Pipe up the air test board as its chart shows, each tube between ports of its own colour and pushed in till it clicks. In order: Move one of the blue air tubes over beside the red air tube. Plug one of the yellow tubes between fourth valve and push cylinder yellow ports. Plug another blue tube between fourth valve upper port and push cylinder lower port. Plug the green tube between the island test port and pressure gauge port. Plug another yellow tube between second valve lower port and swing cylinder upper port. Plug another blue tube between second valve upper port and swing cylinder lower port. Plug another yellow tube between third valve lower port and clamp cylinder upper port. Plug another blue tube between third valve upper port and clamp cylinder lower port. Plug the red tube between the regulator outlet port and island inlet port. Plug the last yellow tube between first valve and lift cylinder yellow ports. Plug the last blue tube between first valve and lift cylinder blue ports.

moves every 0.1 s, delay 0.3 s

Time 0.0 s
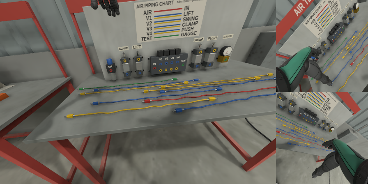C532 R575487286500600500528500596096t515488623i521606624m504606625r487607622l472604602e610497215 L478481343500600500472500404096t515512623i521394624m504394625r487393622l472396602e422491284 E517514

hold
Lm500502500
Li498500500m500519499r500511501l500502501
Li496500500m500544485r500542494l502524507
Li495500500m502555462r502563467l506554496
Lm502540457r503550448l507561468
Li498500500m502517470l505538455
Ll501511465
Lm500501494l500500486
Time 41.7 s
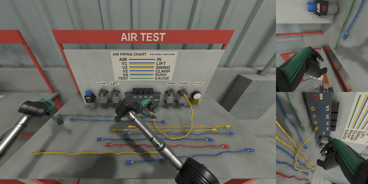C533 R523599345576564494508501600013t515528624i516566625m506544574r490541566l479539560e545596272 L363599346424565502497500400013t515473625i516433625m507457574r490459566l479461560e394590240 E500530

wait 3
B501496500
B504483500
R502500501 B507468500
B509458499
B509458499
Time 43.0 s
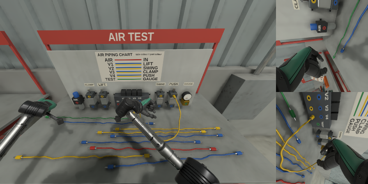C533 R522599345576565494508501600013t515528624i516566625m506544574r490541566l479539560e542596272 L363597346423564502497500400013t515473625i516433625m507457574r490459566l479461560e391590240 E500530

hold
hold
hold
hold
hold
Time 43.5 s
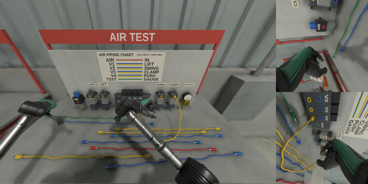C533 R523599345576564494507501600013t515528624i516566625m506544574r490541566l479539560e544596272 L363598346423564502497500400013t515473625i516433625m507457574r490459566l479461560e393590240 E500530

hold
hold
R501506509e503496506 L501504512
R500513518e505491512 L500511524
R499521525e507489515 L499519534
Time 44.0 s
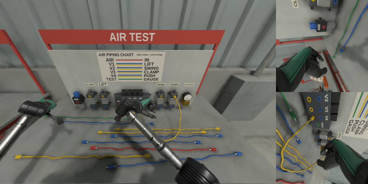C533 R523598345576564494507501600013t515528624i516566625m506544574r490541566l479539560e545596272 L363598346424564502497500400013t515473625i516433625m507457574r490459566l479461560e394590240 E500530

R499526525e507488514 L500524536
R501528516e507493509 L501528526
R501526507501500501500e505499502 L501528513
R500521500 L501523503
R500513499 L500515500
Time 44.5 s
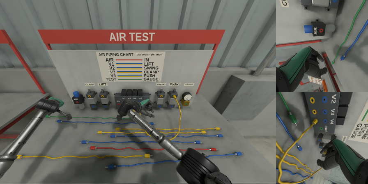C533 R523608354577564494508501600013t515528624i516566625m506544574r490541566l479539560e547592278 L363607359424564502497499400013t515473625i516433625m507457574r490459566l479461560e398590251 E500530

R500506500 L500508500
hold
R500500500
hold
hold
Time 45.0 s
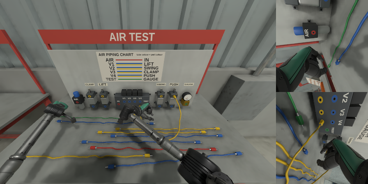C533 R523616355576565494508500600013t515528624i516566625m506544574r490541566l479539560e548592278 L363616361423564502497500400013t515473625i516433625m507457574r490459566l479461560e401592253 E500530

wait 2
R498514500 L494513501
R495527500500499500500e500499500 L490527501
R495534500e501500500 L492534501
R498531501500499500500t500503500i500498500e500501498 L495531501t500497500i500502500
R500526500500499500500t500505500i500496500e500501499 L499525500t500494500i500504500
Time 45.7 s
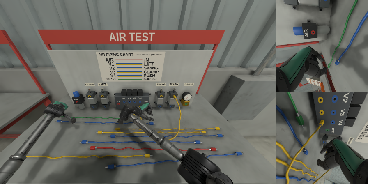C533 R522620355576565494508500600013t515528624i516566625m506544574r490541566l479539560e547592278 L361619362424564502497500400013t515473625i516433625m507457574r490459566l479461560e401593253 E500530

R500517500t500505500i500496500e503498502 L500517500
R501508499t500505500i500496500e503498502 L500509499t500495500i500504500
Rt500504500i500495500 Lt500495500i500504500
R500500500t499504500i500495500 L500500500500499500500t500495500i500504500
Rt500501499i500498499 Lt500497500
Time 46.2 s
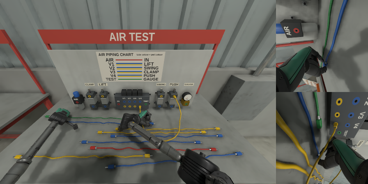C533 R521632355577564496506500600007t515532624i516563625m506544574r490541566l479539560e548592278 L360632362424564502497500400007t515468625i516436625m507457574r490459566l479461560e404594253 E500530

Rt501510497i502490497m500500499r500500499l500500499 Lt501493498i501507498m500500499r500500499l500500499
Rt502518494i503483494m500500497r500500497l501500497 Lt502486494i502514495m500500497r500500497l500500497
R500498500t502522492i503479492 L500498500t502483493i503516494l501500497
R499488500i503480492m500500497r500500497l501501497 L501488499t501490496i501510496m500500497r500500497
R498476500500499501500m500500497r500500497l501501497 L503475499500501500500t501493498i501508498m500500497r500500497l501499497
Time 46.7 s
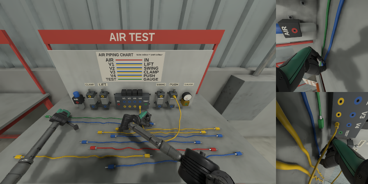C533 R521633356576564496506500600003t515534624i516560625m506544574r490541566l479539559e548592278 L360633362423564502498500400002t515465625i515439626m507457574r490459566l479461560e404594254 E500530

R497461499501495503500m500500497 L505461499500505500500m500500497
R497451498502492505500m500500497r500500497l500500498 L507452499500509500500m500500497r500500497l500500498
R500446498503490507500 L512446498500512500500t501491497i501509497m500500497r500500497l500500498
R504446498502489507500m500500497r500501497l500500498e526495505 L518446497500513500500t501488496i502510496m500500497l500500498
R511451499502488507500e529494504 L528451497500513500500t501486495i502512495m500500497r500499497l500499498
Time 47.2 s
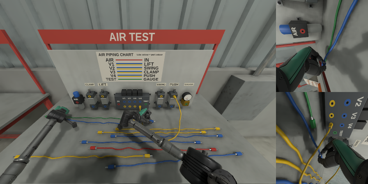C533 R520624355575566498503499600001t515536624i516559625m507544569r490541561l479540555e551591279 L361624362423564504495500400001t515464624i515440625m507456569r490459561l479460555e401593252 E500530

R518458500502488507500m500500497r500501498l500501498 L537458497500513500500t502485495i503514495m500500497
R524466500502488507500 L545465497500512500500t502483494i503516494m500499498l500499499
R528472500501488507500m500501497r500501499l500501499 L549471497499512500500t502482493i503518493r499499499l500499499
R529478500501488506500 L552477497499513500500m500499499
R529482500502488506500 L554481496500513499500r499499499l500499499
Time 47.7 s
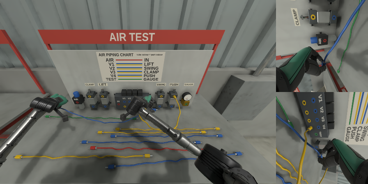C533 R524598356565575516483493598001t515536624i516559625m507545565r490541557l479540552e565590280 L373598361426564521472500404001t515464624i516440625m507456564r491459557l479460552e393587247 E500530

R528486499502487506500 L555485497500513499500r500499499
R528487499502487506500 L556487497500513500500
R527490500501487506500 L557490497500513500500
R526492500501487506500 L557491497500513499500t502485495i502517494
R525494499502487505500 L556493497500513499500t502483494i502519493
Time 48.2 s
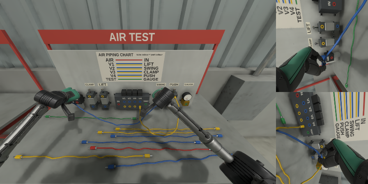C533 R538587356550580532462487592002t515536624i516559625m507546562r490542557l478541551e583590273 L400587360433564537451500413001t515463624i516440625m507455563r490458556l478458551e393587249 E500530

R525495499503487504500 L556495497500513500500
R524496499503486504500 L556496497500513500500t502488496i502513496
R524497499502486504500 L557496497500513499500t502490497i502510497
R524498499503487504500 L557497497500513499500t501492498i501509497
R524499499503487504500 L556498497500513500500t501493498i501508497
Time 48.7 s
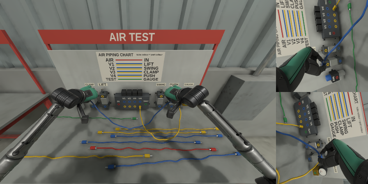C533 R551583356533582546443479579002t515536624i516559625m507546562r490542557l478541551e600587261 L430583359443564552433500426001t515463624i516440625m507455563r490457556l478458551e399589256 E500530

R524499499504486503500 L556498497500513500500t501492497i501509497
R524499500504486502500 L556498497500513500500t501491497
R524499500505487502500 L556498497500513499500t501492498i501508498
R524499500505487503500 L556498498500513499500t501490497i502510497
R525499500505487503500 L556498498500513500500t501491497i502509497
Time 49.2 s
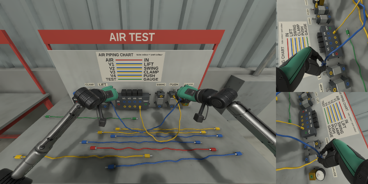C533 R563582356516581557427471561002t514536624i516559625m507546562r490542557l478541551e613579248 L461582358456564563417500444002t515464624i516440625m507455563r490457556l478458551e409591265 E500530

R527500501506487502500 L555499499500513500500
R531506503507487502500 L553502502500513499500t501492498i501508498e529500514
R531515505507488502500 L548507507500513499500t501490497i501510497
R522531508508488502500 L532515513500513499500t501488496i501512496
R509546511508488502500 L515522519500513499500t502486496i502514495
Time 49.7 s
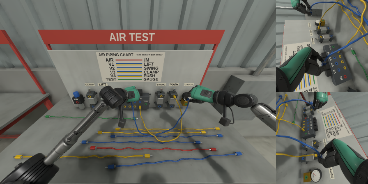C533 R576581357499575567416463540002t514536624i516559625m507546562r490542557l478541551e619573239 L491581357472564572407499464002t515464624i516440625m507455563r490457556l478458551e423591275 E500530

R495553515508488502500 L502527523500514499500t502484495i502516494
R487550519508489502500 L497528524500513499500t502483493i503517493
R482540523508490502500 L496526521500511500500t502482493i503518493
R480529524507492501500 L497522517500509500500
R482519520504495500500 L499517512500506499500t503482493
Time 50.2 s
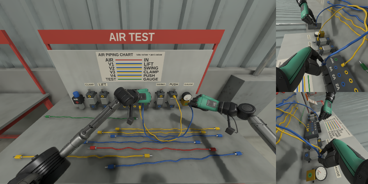C533 R583599361480564574412456515002t514536624i516559625m507546562r490542557l478541551e608587243 L506589365490564576401499487001t515464624i516440625m507455563r490457556l478458551e428590279 E500530

R486513514 L499512508t503485495i503515495
R492506507 L499506504t502491497i502509497
Lt501493498i501507498
R500499500
hold
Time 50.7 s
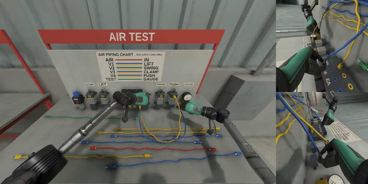C533 R574613372470557577412453500002t514536624i516559625m507546562r490542557l478541551e596593256 L506600373500564576400500500001t515464624i516440625m507455563r490457556l478458551e427588279 E500530

hold
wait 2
R499501500 L500500500
R495507502499501500500 L498507503496500500500
R491514505 L496515507492499500500
R490516506499501500500 L495517510491499500500
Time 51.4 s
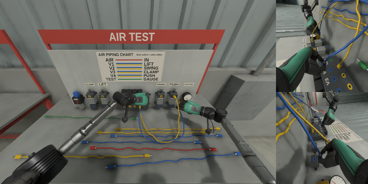C533 R573614373470557577412453500002t514536624i516559625m507546562r490542557l478541551e596593257 L506601373500564576400500500002t515465624i516440625m507455563r490457556l478458551e427588279 E500530

R491514506 L496515510492499500500
R493510506499501500500 L497510509494499500500
R495507506 L498507507496499500500
R497503505 L499503506
R500501504 L500500505
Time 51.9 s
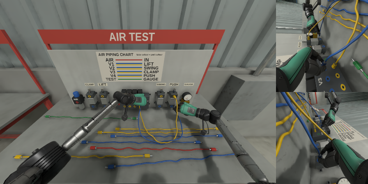C533 R569620375471558576412453502002t514536624i516559625m507546562r490542557l478541551e592594259 L504607376499573569400500499002t515465624i516440625m507455563r490457556l478458551e429587282 E500530

R500499505 L500499505
R500500507 L500500506
R500500508 L500500508
R500500508 L500500508
R501499506 L499499506
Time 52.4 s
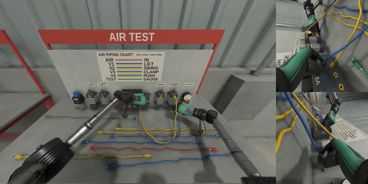C533 R568622378471558576412453502002t514536624i516559625m507546562r490542557l478541551e590593264 L503609380499575566400500498002t515465624i516440625m507455563r490457556l478458551e432585284 E500530

Lt500490497i501510497
Lt500488496i502512496
Lt500486495i502513495
Lt500484494i503515494
Rt503524490i504477490r499501499l500501500 Lt500482493i503517493
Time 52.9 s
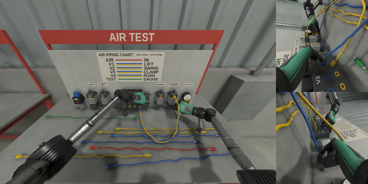C533 R568622381471558576412453502002t514536624i516559625m507546562r490542557l478541551e589592267 L503609383499575566400500498002t517464624i516440625m507455563r490457556l478458551e433584286 E500530

R501500504t504531486i506470485 Lt500482493i503518493
R501501507t504532485i505469484
R501501509
R502500511t505531485
R503500512
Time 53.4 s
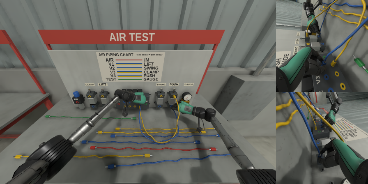C533 R568622381471558576412453502001t515536624i518559626m507546562r490543556l478542551e589592267 L503609383499575566400500498001t517464624i516441625m507455563r490457556l478458551e433584286 E500530

R503501512
R503501511
R502501511
R502500512
hold
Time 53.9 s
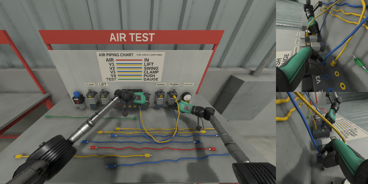C533 R568622384470559575412453502000t516537624i517559626m507545562r489543556l478542551e588590271 L504609383499575566400500498001t516464624i516440625m507455563r490457556l478458551e433584286 E500530

R503500511
hold
hold
L500502505t501478491i504523490
L500502508t501477490
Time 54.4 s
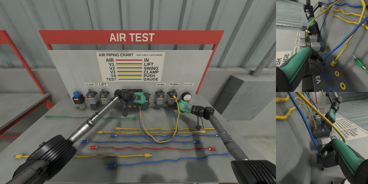C533 R568622385470559575412453501000t518538623i517560626m507545562r489543556l478542551e588589272 L503609383499575566400500498001t516464624i516440625m507455563r490457556l478458551e433584286 E500530

L500502509i504524489
L499503511t500477490
hold
hold
hold
hold
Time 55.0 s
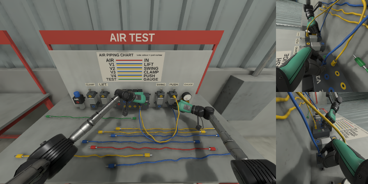C533 R568622385470559575412453501000t518538623i517560626m507545562r489543556l478542551e588589273 L503609385499575566400500498000t517463624i518440625m507455563r490457556l478458551e434583288 E500530

L500501503t500486495i501515494
L500499500t500498499i500503499
L500499500t500501500i500499500
L501500500t500501500i500499500
L502502498503501500500t500502500i500499500
L504504497508502500500t500502500i500498500
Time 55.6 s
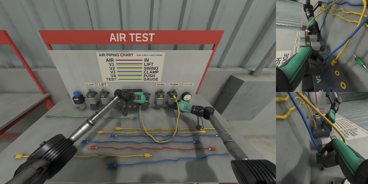C533 R568622385470559575412453501000t518538623i517560626m507545562r489543556l478542551e588589272 L503609384499575566400500498002t517464624i518439625m507455563r490457556l478458551e433583287 E500530

L505506496510501500500t500502500
L505505497510501500500i500500499
L504504499506501500500
L502503501t501499499i500502500
hold
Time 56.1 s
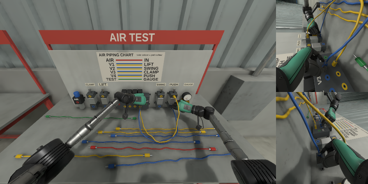C533 R568622385470559575412453501000t519538623i517560626m507545562r489543556l478542551e588589272 L504609382500568573400500499007t516468624i518436625m507455563r490457556l478458551e431586284 E500530

Lt499500500i496497501m499502512r500502510l501503509
Lt499501500i497502500
Li498503500
Li500505500
Li501504500
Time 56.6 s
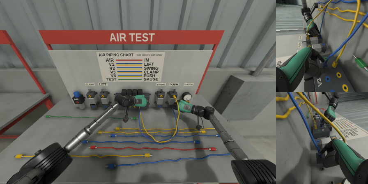C533 R568622385470559575412453501000t519538623i517560626m507545562r489543556l478542551e588589272 L505609381500564577400500500008t516470624i517437625m507456565r490458558l479459553e430588282 E500530

Li501505500
Li501505500
Li500505500
Lt500499500i500501499
Lt501491498i501507497m500500498r500500499l500500499
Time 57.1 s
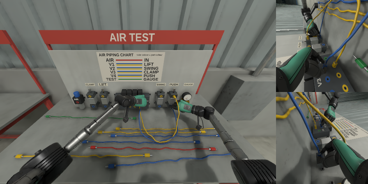C533 R568622385470559575412453501000t519538623i517560626m507545562r489543556l478542551e588589272 L505609381500564577400500500007t515471624i516443625m506457574r490459566l479461560e430588282 E500530

Lt501483495i502514494m500500497r500500497l500500497
Lt502479493i503518492m500500497l501500497
Lt502481494m500500497r500500497
Lt502481494m500500497r500500497l501499497
Li503518492m500500497
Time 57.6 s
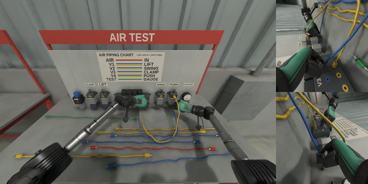C533 R568622385470559575412453501000t519538623i517560626m507545562r489543556l478542551e588589272 L505609381500564577400500500003t515470624i516446625m506457572r490459564l479461558e430588282 E500530

Lm500500497r500500497l500500498
Lm500500497r500499497l500500498
hold
Lt503481494m501500497r500499498l500499498
hold
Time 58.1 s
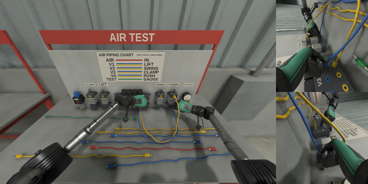C533 R568622385470559575412453501000t519538623i517560626m507545562r489543556l478542551e588589272 L505609381500564577400500500002t515469624i524447625m506457568r490459560l479461554e430588282 E500530

Lt504481494i495518491m500499498r499499498l500499499
Lt505477492i496521489l500499499
L501500505t507471488i499528484m500499499
L501497508t507469487m500499499r500499499
L499497510t507468486l500499500
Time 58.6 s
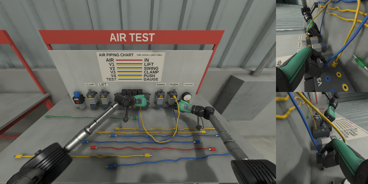C533 R568622385470559575412453501000t519538623i517560626m507545562r489543556l478542551e588589272 L505609381500564577400500500002t515469624i523447625m507456564r490458557l479460552e430588282 E500530

L498500512t505467486i506528485
L497501513
L496502514t502468486i506528485
L497503515
L498504515t497469487i506529484
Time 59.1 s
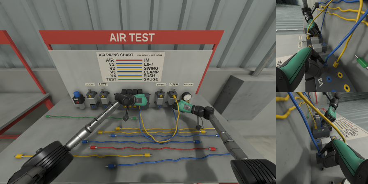C533 R568622385470559575412453501000t519538623i517560626m507545562r489543556l478542551e587589273 L505608382501565576400500501003t520469624i517447625m506455563r490457556l478458551e431587284 E500530

L498503514
L498503514
L498503514
L498503514
hold
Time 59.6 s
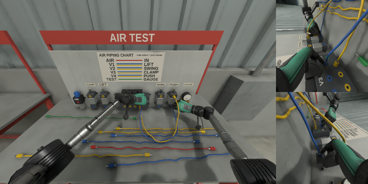C533 R568622386470559575412453501000t519538623i517560626m507545562r489543556l478542551e587589274 L505608384501565576400500501002t524468624i517447625m506455563r490457556l478458551e432586285 E500530

hold
L499501506t497484495i503516493
L499500500t499500500i500501500
L500500499t500501500i499499500
L500501500t500501500i499499500
L501505500t500501499i499499499
L501509499t500501499i499498499
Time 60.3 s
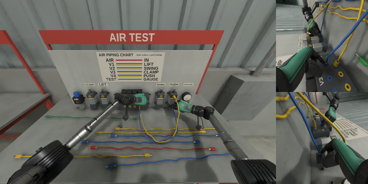C533 R568622385470559575412453501000t519538623i517560626m507545562r489543556l478542551e588589272 L505608382500564577400500500005t523470624i517445625m506455563r490457556l478458551e431587283 E500530

L500508500t493492498i501506498m500502511r500503510l501503508
L500504502t493484497i502513496m500502508r500502507l501502506
Lt496479495i503519493m500500502r500500502l501501502
Lt499480494m500500497r500500497
Lm500500497r500500497l501499498
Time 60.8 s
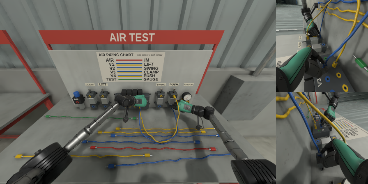C533 R568622385470559575412453501000t519538623i517560626m507545562r489543556l478542551e588589273 L505609381500564577400500500004t520470623i516445625m507457569r490459561l478460555e430588282 E500530

Lt500482494i499520491m500500497r500499497l500499498
Li498520490m500500497r500499497l500499498
hold
Lt502482494i504518492m500499498r500499498l500499498
hold
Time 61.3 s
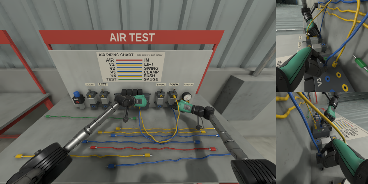C533 R568622385470559575412453501000t519538623i517560626m507545562r489543556l478542551e588589273 L505609381500564577400500500003t519468624i518445625m506456566r490458559l479459554e430588282 E500530

hold
L498501504t503472489i505525487
L496500505t503470487i506528485m500500499
L496500508t503468486i506529484
L497501510
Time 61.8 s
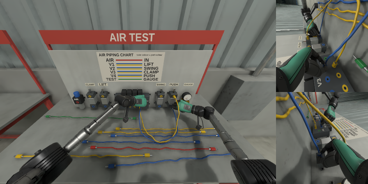C533 R568622385470559575412453501000t519538623i517560626m507545562r489543556l478542551e588589273 L505609381500564577400500500003t520469624i516446625m507455564r490457556l478458551e430588282 E500530

L496502512
L495503514
L496504514
L497505514
L497504512
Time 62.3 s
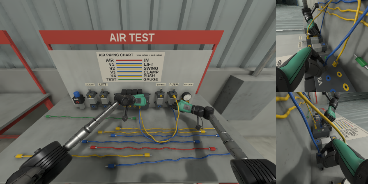C533 R568622385470559575412453501000t519538623i517560626m507545562r489543556l478542551e587589273 L504609383501564576400500501002t522468624i516446625m507455563r490457556l478458551e430587283 E500530

L496502511
hold
hold
R501501504t500515494i502482493 L497503505t499484495i503515494
R501500500t500501500i500499500 L499503500t499500500i500501500
R500500500t500499500i500501500 L499503499t500501500i500499500
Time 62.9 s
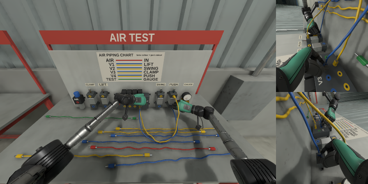C533 R568622385470559575412453501000t519538623i517560626m507545562r489543556l478542551e587589273 L504609384501565576400500501002t524468624i516446625m507455563r490457556l478458551e431586284 E500530

Rt500499500i500501500 Lt500501500i499499500
Rt500498500i500501500 Lt500501499i499499499
Rt500498500i500502500 Lt500503500i499499499
Rt498492500i499505499m500499504r500498503l501498502 Lt497505500i499491499m500500503r500501502l501502502
Ri499504499m500499506r501497504l500499503 Lt494503501i499490500m500501504r500502506l500501503
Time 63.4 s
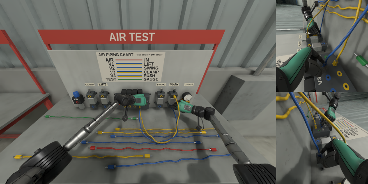C533 R568622383471558576412453502003t519536624i517563626m507545562r489543556l478542551e588590269 L504609382501564577400500501005t524470624i516443626m507455563r490457556l478458551e430587281 E500530

R500500499t498494500i499501499m500500506r500498506l501498506 Lt493501500m500501508l500502505
Rt498498501m499500506l500500504e504498499 Lt495499500i500498500l500501503
R500499499m500500502r500500503l500500502 Li500501500m500499504r500500502
Rm500500502r500500502l500500502 Lm500500502r500500502l500500502
Rt499500500m500500502r500500502 Lt499500500m500500502r500500502
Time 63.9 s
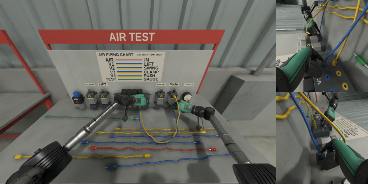C533 R568622384471558576412453502013t517528624i516567625m507545568r490540560l478540554e588590269 L504609382500564577400500500014t518474624i515433625m507456568r490459561l478460555e430587281 E500530

Rr500500502 Lr500500502
R502497498m500500502r500500502l501500501 L500493496m499500502r500500502l501500502
R505491495 L500480490
R507485492m500500501 L500471480500498500500
R509481489m500499501l500499501 L500469468500494499500
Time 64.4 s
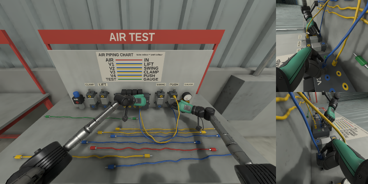C533 R568622383471558576412453503013t515528624i516567625m506544572r490540565l478540558e589590269 L504609382500564576400500500013t515473624i515434625m507457573r490459565l478460558e430587281 E500530

R509479487500501498500 L492476462500490497500e489517479
R506479484500504494500i499500500 L478487464500486496500
R502480482500508490500 L465496471501485496500
R499481481500510487500 L455499479501484496500
R496482480500511485500 L451500485501484496500
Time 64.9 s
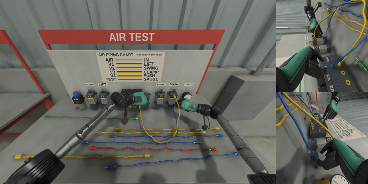C533 R573612378476560577410457505013t515528624i515566625m507543574r490540566l478539560e596591260 L500596366493564576401504488013t515473624i515434625m506457574r490459566l479460559e423593273 E500530

R495483479500512485500 L449501489501484496500
R491485479500512486500m499501501 L449501491501485497500
R485487480499512486500i500500501 L449501492501484498500
R480489482498512487500e502500493 L448501493501484498500
R478492484498513487500 L448502493501484498500
